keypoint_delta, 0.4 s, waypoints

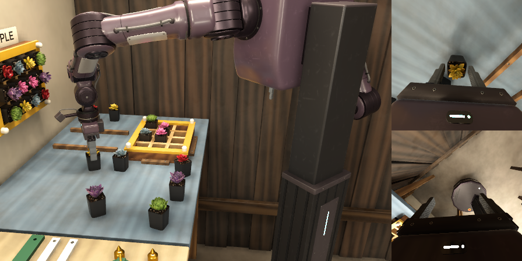R 370 438 1356, 0 100 0, 84 0 -55, 110. L -339 552 1072, 1 100 0, -39 0 92, 57. Base. Camera 1411, 1 40 92, 100 -2 0

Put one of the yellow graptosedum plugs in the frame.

R501500500499500499499500499 L501502499502500497497500505 B500500500
